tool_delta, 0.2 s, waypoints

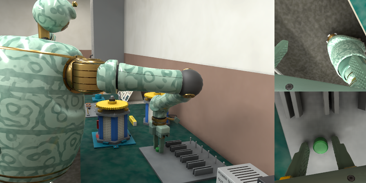R 106 462 944, 0 100 0, 42 0 -91, 40. L -515 164 1276, -1 100 0, 83 1 -55, 110. Base. Camera 487, 0 20 98, 100 -1 0

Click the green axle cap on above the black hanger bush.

R500500502500500500500 L500500500 B500500500
